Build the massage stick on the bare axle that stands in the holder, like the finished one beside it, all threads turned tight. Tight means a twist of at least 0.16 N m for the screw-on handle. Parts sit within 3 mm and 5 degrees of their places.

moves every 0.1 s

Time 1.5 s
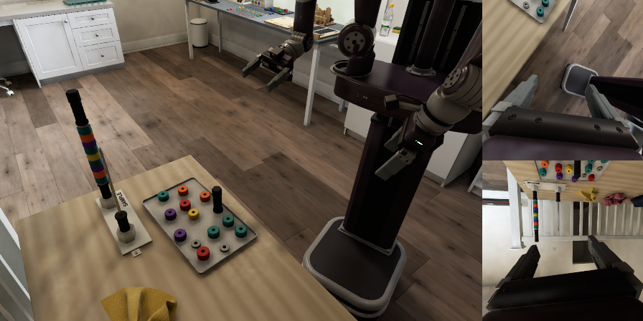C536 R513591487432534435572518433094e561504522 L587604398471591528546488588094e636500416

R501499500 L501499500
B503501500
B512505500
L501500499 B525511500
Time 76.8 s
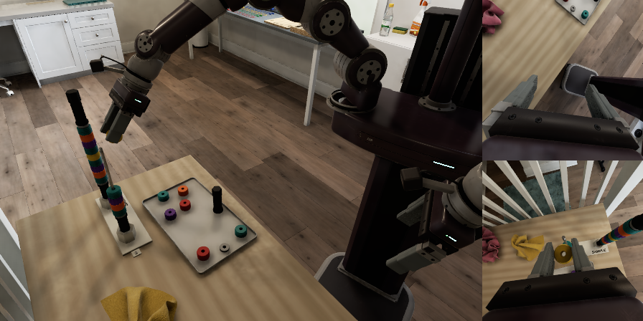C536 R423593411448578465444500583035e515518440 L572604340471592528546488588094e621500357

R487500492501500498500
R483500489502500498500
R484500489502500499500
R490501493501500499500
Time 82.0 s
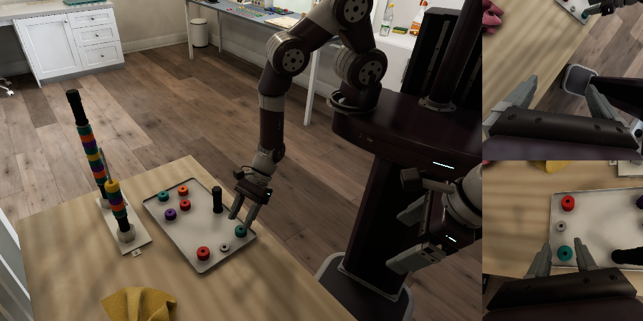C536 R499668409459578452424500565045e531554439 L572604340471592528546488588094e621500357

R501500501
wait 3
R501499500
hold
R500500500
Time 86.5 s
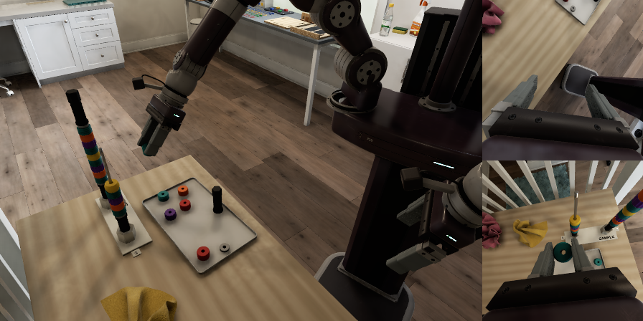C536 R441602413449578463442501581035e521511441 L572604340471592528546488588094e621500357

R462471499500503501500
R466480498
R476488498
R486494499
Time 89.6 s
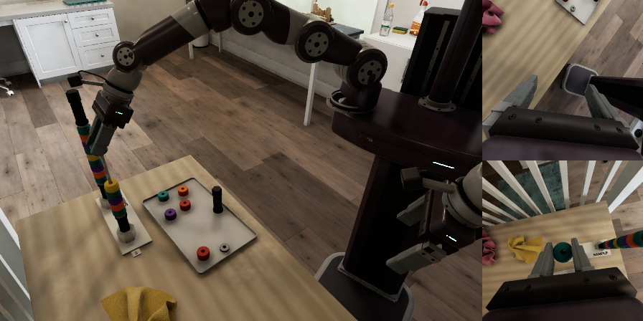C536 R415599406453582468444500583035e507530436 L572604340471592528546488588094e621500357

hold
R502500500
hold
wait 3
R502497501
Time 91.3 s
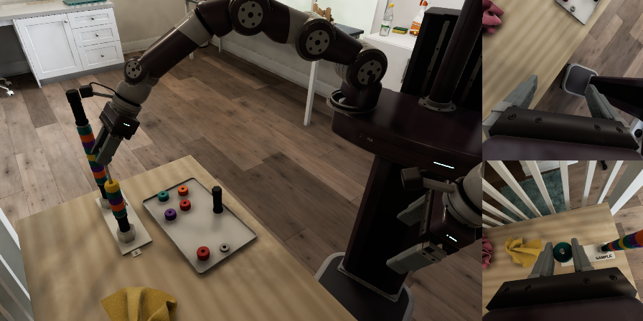C536 R416608407448578464444500583035e506531437 L572604340471592528546488588094e621500357

R503535501
R503529500
R503521500
R503512500
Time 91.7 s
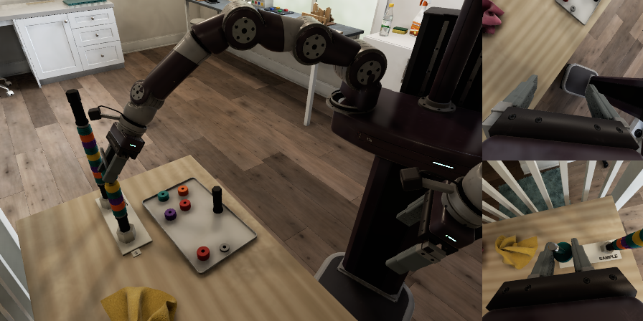C536 R416621407448577464444500583035e504538437 L572604340471592528546488588094e621500357

R503506500500500500510
hold
hold
hold
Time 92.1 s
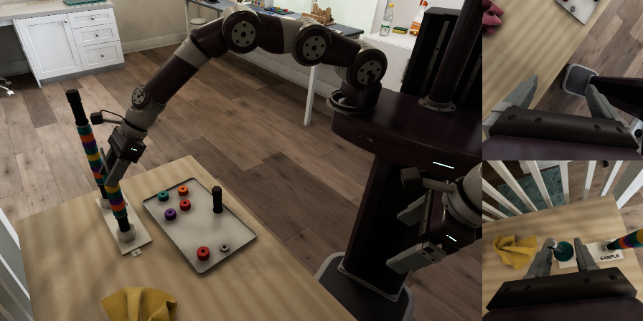C536 R416623407448577464444500583045e503540437 L572604340471592528546488588094e621500357

hold
hold
R509502505
R517505511
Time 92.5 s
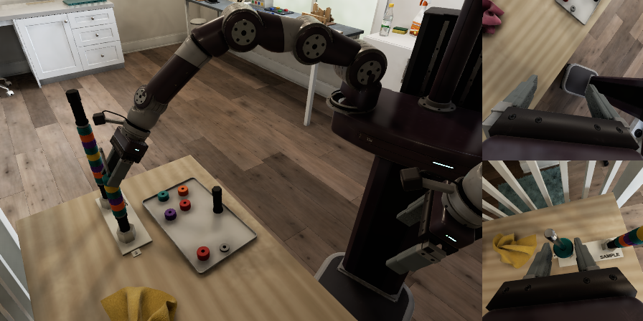C536 R418624408448577464444500583045e504539437 L572604340471592528546488588094e621500357

R528510518
R536517524
R536527525500501501500
R531536523499501501500
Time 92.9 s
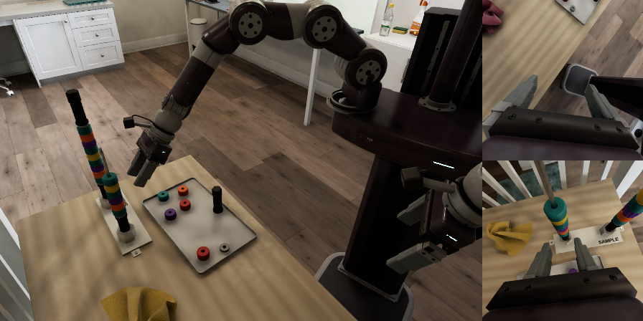C536 R431633417447577464445500583045e508537442 L572604340471592528546488588094e621500357

R526543521499501502500
R522546519499502502500
R521547517498502503500e503537510 Le500499500
R520545517498502503500e502538511 Le499499500
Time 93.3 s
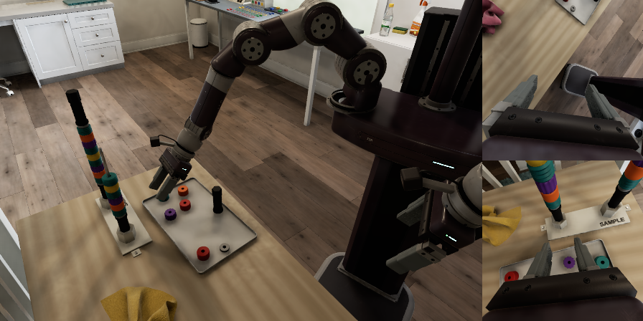C536 R440654425443574464446501584045e510551447 L572604340471592528546488588094e621500357

R515541513
R510534508500501501500
R506523503
R503511501500500501500
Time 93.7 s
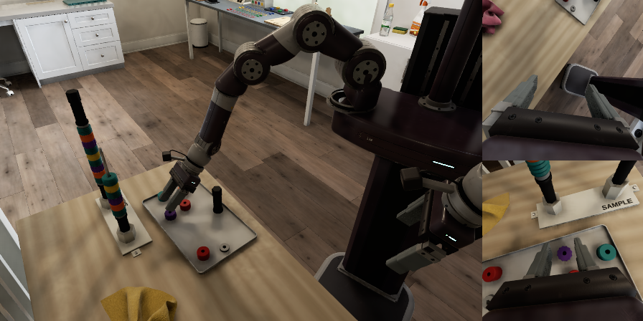C536 R443667428442573464447500585045e510564449 L572604340471592528546488588094e621500357

R502504500
hold
R501499500
hold
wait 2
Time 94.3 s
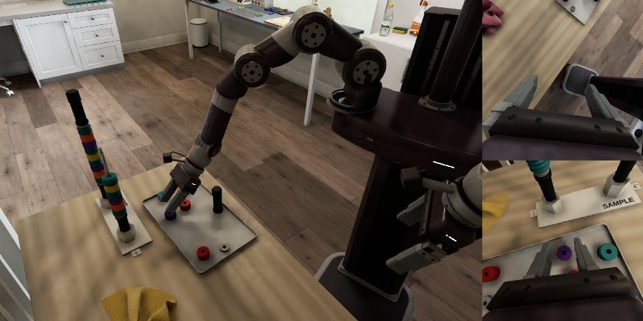C536 R443668428442573464447500585045e510565449 L572604340471592528546488588094e621500357

R501505499
R501512498
R501518499
R501519500
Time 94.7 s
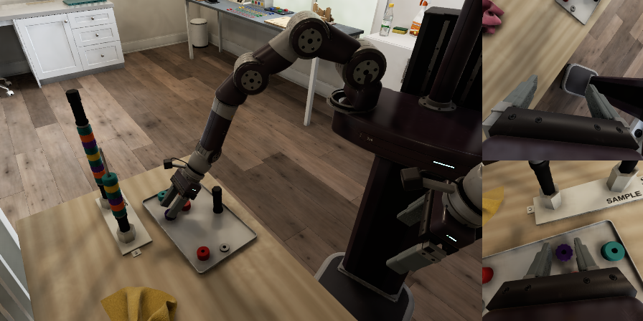C536 R443674428442573464447500585045e510571449 L572604340471592528546488588094e621500357

R502514500
R502506500
R502501500
hold
R501499500
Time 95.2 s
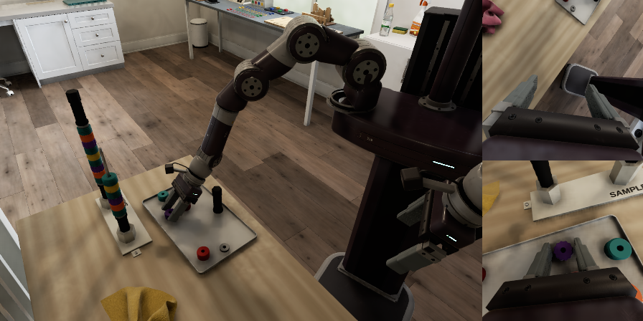C536 R443677428442573464447500585045e510575449 L572604340471592528546488588094e621500357

R501499500500500500460
R501499500500499500460
R501499501500499500460
hold
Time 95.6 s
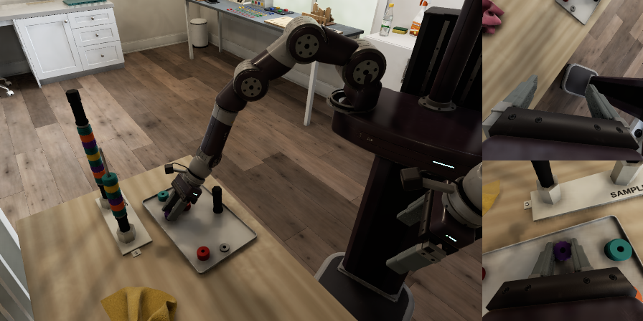C536 R443677428442573463446500584033e510575449 L572604340471592528546488588094e621500357

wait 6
R501499500
hold
hold
R501491500
R501481500
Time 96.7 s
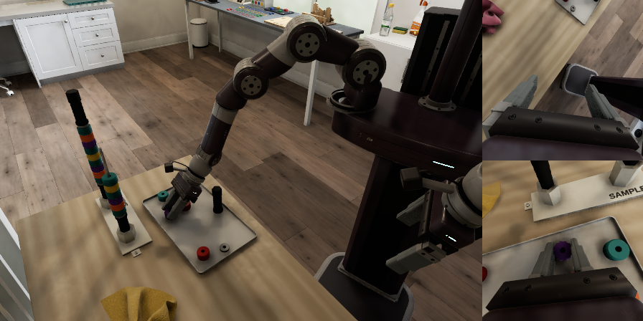C536 R443675428442573463447500585033e510574449 L572604340471592528546488588094e621500357

R500468499
R499456499
R497449497
R495448495
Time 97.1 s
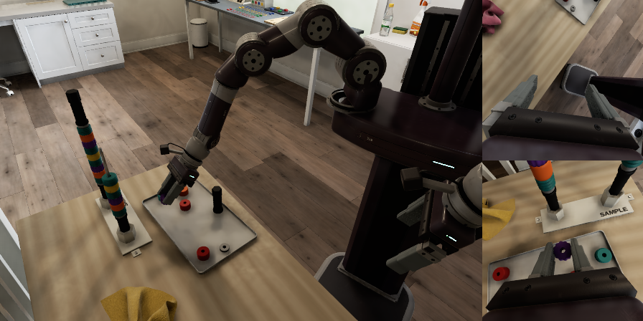C536 R442657427442573464447500585033e511558449 L572604340471592528546488588094e621500357

R493447493
R493447493500499500500
R492447493
R492447493499499500500
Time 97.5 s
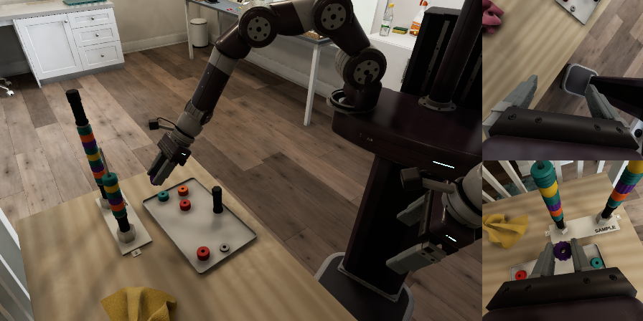C536 R439635424442573463446500584033e513540447 L572604340471592528546488588094e621500357

R492446493
R493447493500499500500
R492446492500499500500
R492447492
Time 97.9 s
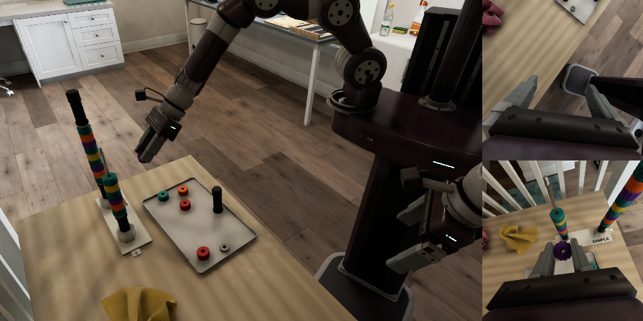C536 R435613421442573462445500584033e516523446 L572604340471592528546488588094e621500357

R489449491500499500500
R486452488
R482464485500499500500
R479476484
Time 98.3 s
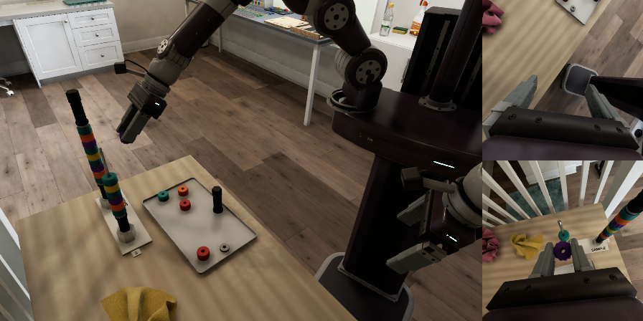C536 R429596416443573462444500583033e518514444 L572604340471592528546488588094e621500357

R482487487
R489493491
R495496496
R499497498
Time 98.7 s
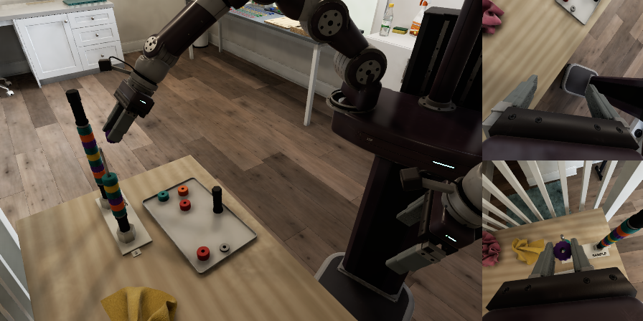C536 R424593412443573462444500583033e516516442 L572604340471592528546488588094e621500357

hold
hold
hold
hold
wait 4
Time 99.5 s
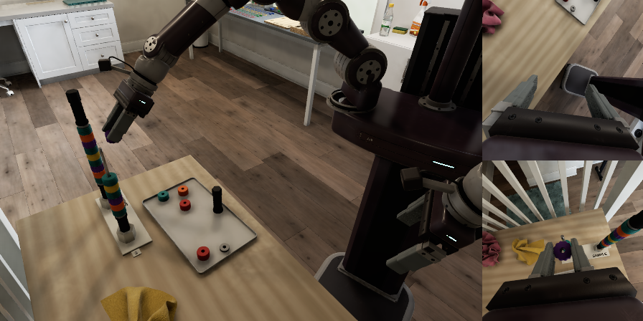C536 R424593412443573462444500583033e516516441 L572604340471592528546488588094e621500357

R495499496500500499500
R488499491501500499500
R484500489501500498500
R485500489501500498500
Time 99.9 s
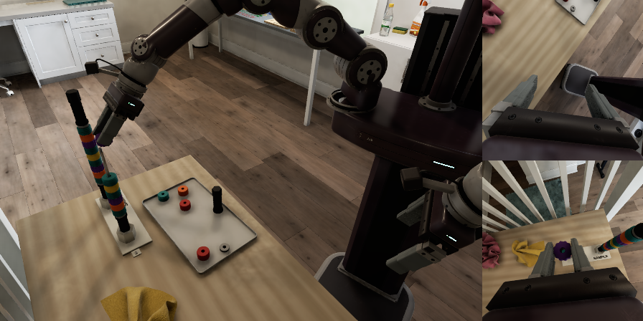C536 R418594409445575463444501583033e512520439 L572604340471592528546488588094e621500357

R490501493502500498500
R496501497502500498500
R500501499
R501502500501500499500
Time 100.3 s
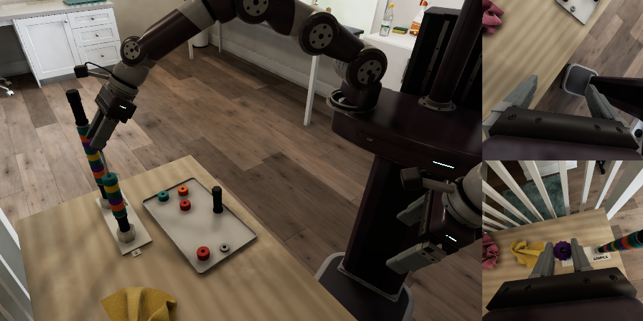C536 R416595407447577465444500583033e510524438 L572604340471592528546488588094e621499357

R502503500
R501503499
R501504499
R501505500
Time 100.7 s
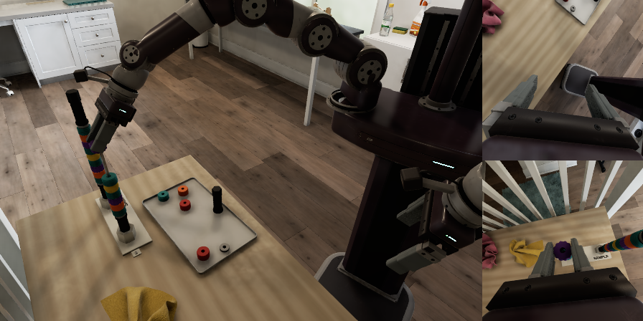C536 R415597407448578465444500583033e509526437 L572604340471592528546488588094e621500357

R501506500
R501506500
R501504500
hold
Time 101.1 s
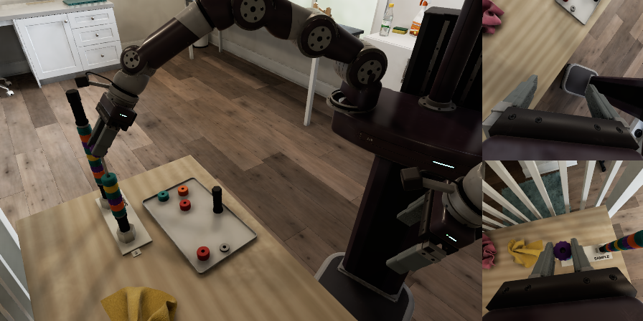C536 R415600407448578465444500583033e508527437 L572604340471592528546488588094e621500357

hold
hold
R503502500497500503500
R504509501496500506500
R504521503497501505500
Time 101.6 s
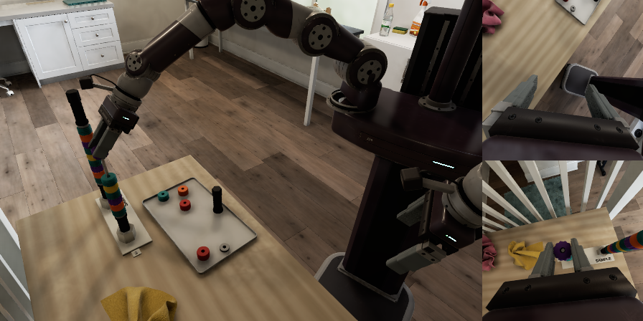C536 R416602407445574462444500583033e508527438 L572604340471592528546488588094e621500357

R504531503
R504533501500500501500
R503525500
R503515500
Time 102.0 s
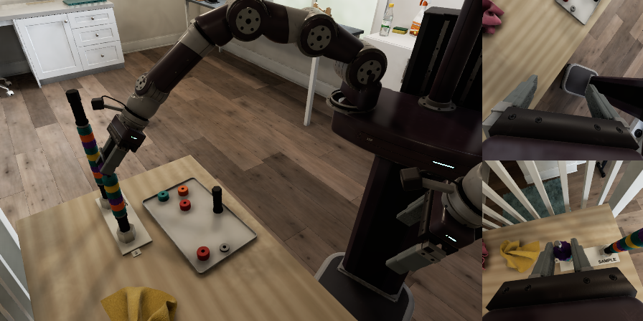C536 R416615407443573462444500583033e506534438 L572604340471592528546488588094e621500357

R503507501500500500511
hold
hold
R502499500
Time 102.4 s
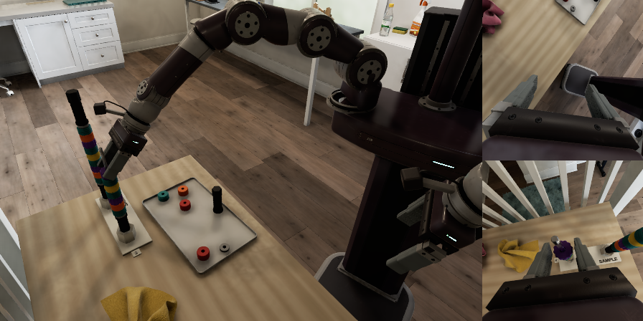C536 R416617407443573462444500583044e505535438 L572604340471592528546488588094e621500357

hold
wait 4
R502498500
hold
hold
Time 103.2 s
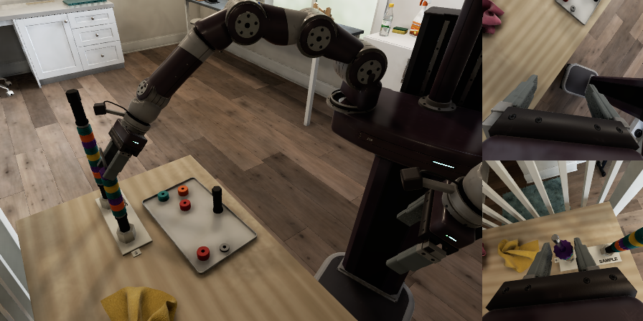C536 R416617407443573462444500583044e505535438 L572604340471592528546488588094e621500357

R508501505
R516505510
R526511517
R534516523
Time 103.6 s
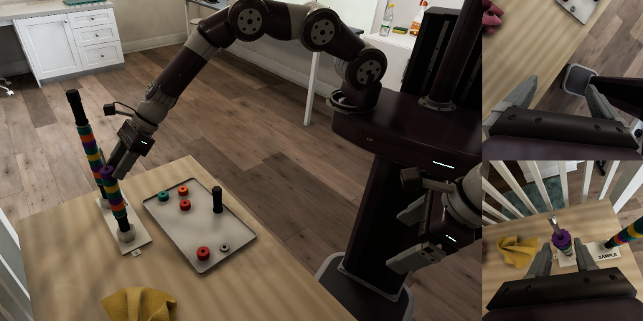C536 R422620411443573462444500583044e508533440 L572604340471592528546488588094e621500357

R535522528500502500500
R531527532500504500500
R525531535500505499500
R520533536500506499500
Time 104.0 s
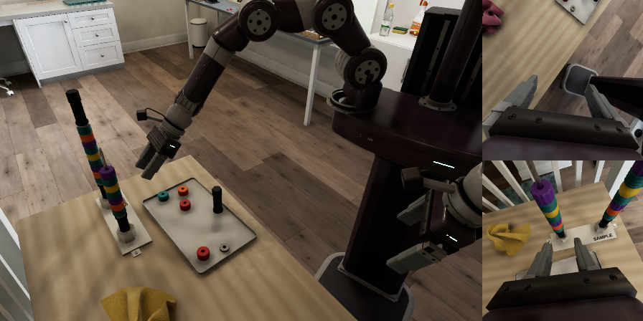C536 R434631425441573464449500586044e513537447 L572604340471592528546488588094e621500357

R519534537501506500500
R519534537501506500500e503522518
R519533537500507500500
R519533536500507500500
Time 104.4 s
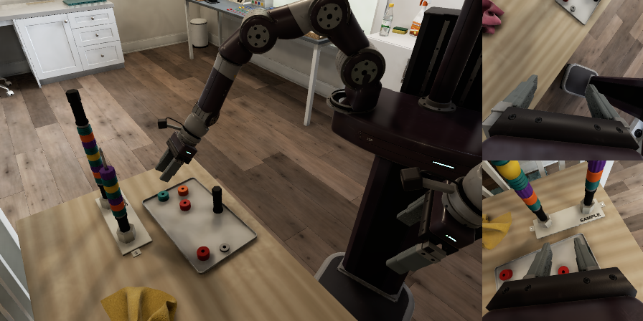C536 R442647441439573470457501590044e515547455 L572604340471592528546488588094e621500357

R518533536501507500500
R517533533501506500500
R512530524500504500500
R508527514500503500500
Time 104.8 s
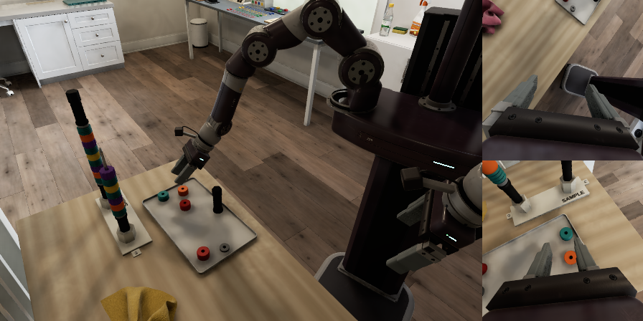C536 R448662454437573475464500593044e516558462 L572604340471592528546488588094e621500357

R504517506
R503509502
R501502500
R501500500
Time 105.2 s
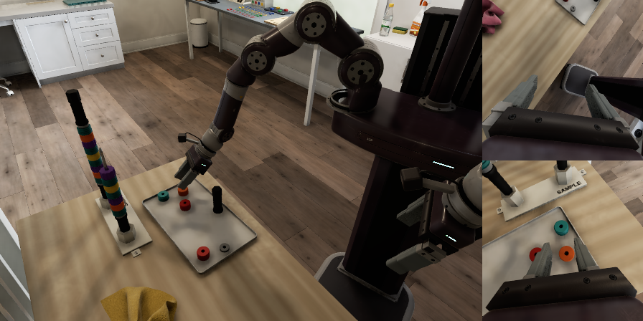C536 R449667456436573476465500594044e516563463 L572604340471592528546488588094e621500357

R501499500
hold
hold
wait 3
R500499500
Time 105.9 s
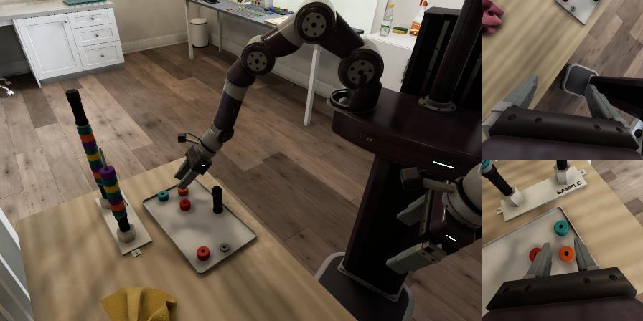C536 R449667456436573476466500594044e516564463 L572604340471592528546488588094e621500357

hold
hold
hold
R502505501
R502512503
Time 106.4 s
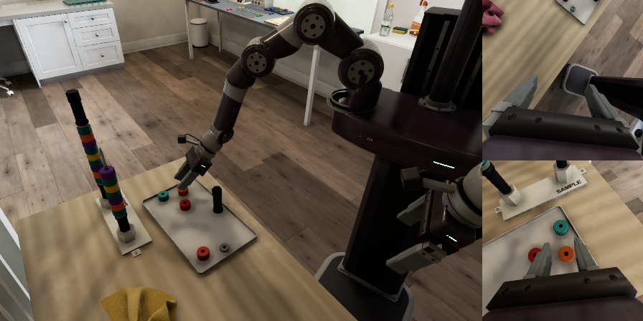C536 R449669456436573476465500594044e516565463 L572604340471592528546488588094e621500357

R501518502
R501519501500501500500
R502514500
R502508500
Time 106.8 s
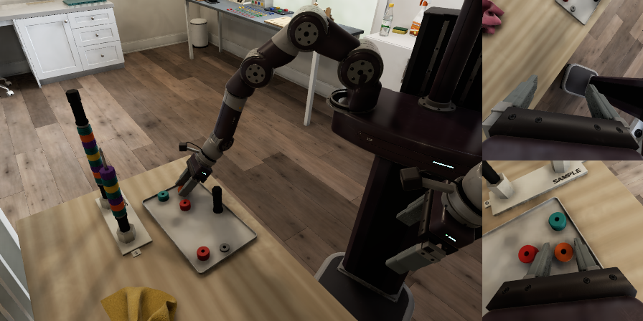C536 R448676457436573477466500594044e515572463 L572604340471592528546488588094e621500357

hold
hold
R501498501500500500460
R501499500500500500460
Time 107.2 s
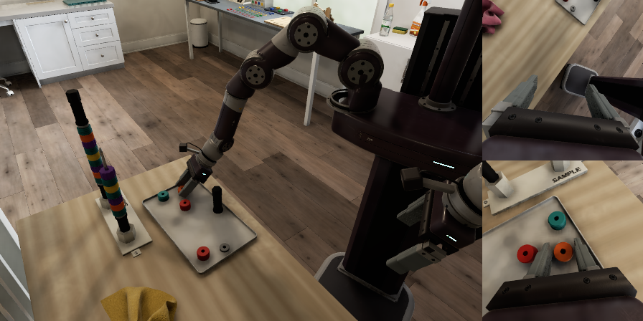C536 R448677457436573477466500594044e515573463 L572604340471592528546488588094e621500357

R501499500500500500460
hold
R501498500500500500461
hold
hold
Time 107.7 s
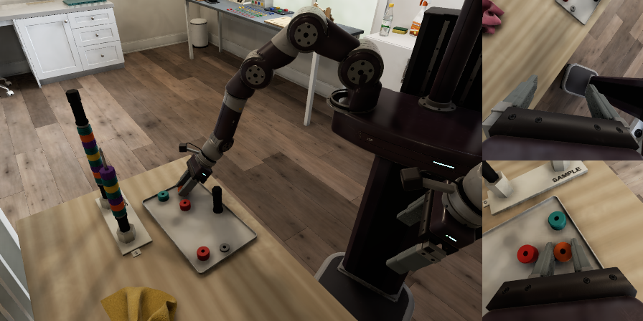C536 R448677457436574477466500594034e515573463 L572604340471592528546488588094e621500357

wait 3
R502490500
R501479500
R500465498500499500500
R498453495
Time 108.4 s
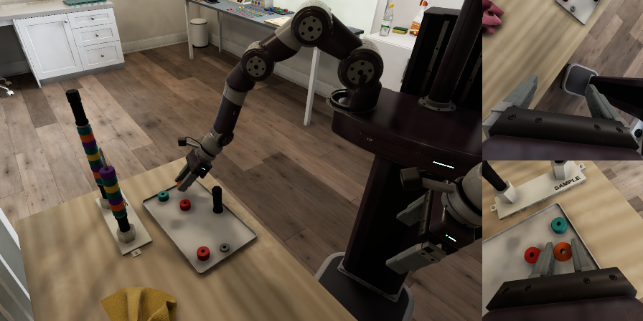C536 R448669456436573477466500594034e516565463 L572604340471592528546488588094e621500357

R494449487500497500500
R490449480500495500500
R488450476500495500500
R487450475499495500500
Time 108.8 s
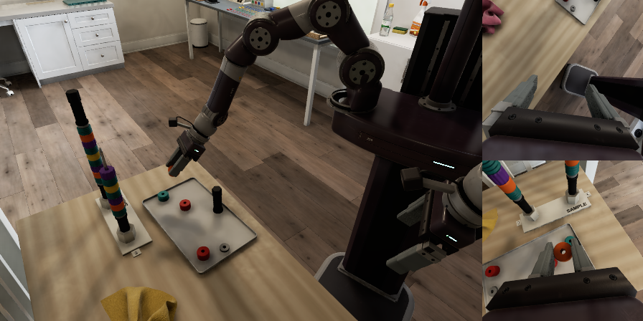C536 R445647449437573474461499592034e517546458 L572604340471592528546488588094e621500357

R487451475499494500500
R487450474500494500500
R488451474500495500500
R488450474500495500500
